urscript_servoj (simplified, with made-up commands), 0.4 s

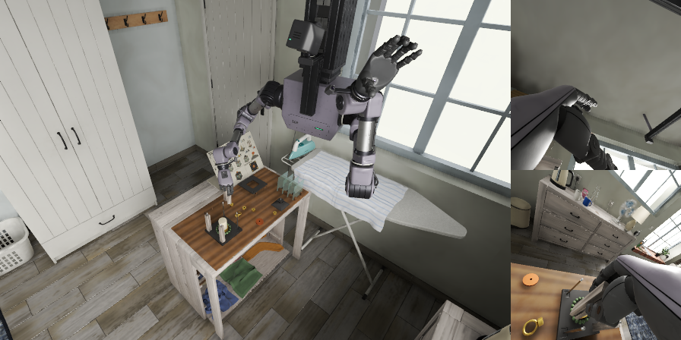R joints -34 43 121 57 -49 -39, 281 -338 259, -1 -1 -100, 64 77 -1, 16, tips 15 31 124, 22 62 125, 5 62 125, -12 43 56, -28 39 51. L joints 65 18 125 150 55 -150, 512 331 1127, 86 44 25, 36 -18 -91, 96, tips 15 12 123, 26 -105 124, 5 -106 125, -16 -106 122, -40 -102 103. Torso joints 760. Base. Camera 1195 435 1322, -67 -43 -61, -55 84 0
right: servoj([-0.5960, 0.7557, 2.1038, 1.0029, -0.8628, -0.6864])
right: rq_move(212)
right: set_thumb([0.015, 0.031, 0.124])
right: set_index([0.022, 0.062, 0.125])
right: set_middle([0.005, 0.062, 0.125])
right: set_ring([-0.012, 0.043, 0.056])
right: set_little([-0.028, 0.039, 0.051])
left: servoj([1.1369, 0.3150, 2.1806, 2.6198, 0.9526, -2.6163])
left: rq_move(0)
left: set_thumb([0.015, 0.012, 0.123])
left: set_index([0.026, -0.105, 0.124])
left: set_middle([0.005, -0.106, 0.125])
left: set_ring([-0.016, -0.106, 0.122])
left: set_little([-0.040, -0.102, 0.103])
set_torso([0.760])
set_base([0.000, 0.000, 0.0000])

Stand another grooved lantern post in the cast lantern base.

right: servoj([-0.2586, 0.4529, 2.0642, 1.0314, -1.4903, -1.1260])
right: rq_move(251)
right: set_thumb([0.017, 0.055, 0.115])
right: set_index([0.021, 0.049, 0.121])
right: set_middle([0.005, 0.050, 0.120])
right: set_little([-0.027, 0.040, 0.051])
left: servoj([1.1357, 0.3151, 2.1826, 2.6211, 0.9550, -2.6163])
